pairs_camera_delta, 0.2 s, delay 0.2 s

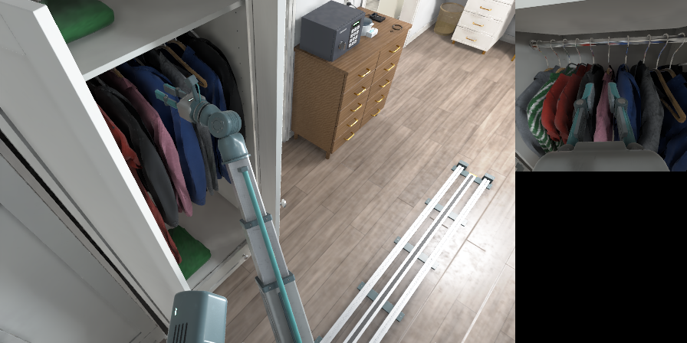R -275 -235 1001, -82 -46 34, 58 -64 51, 23. Base. Camera 2150, -3 -64 -77

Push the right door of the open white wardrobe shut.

position x=+19 y=+14 z=-13 | base forward=+0 left=+0 turn_left=+0.0
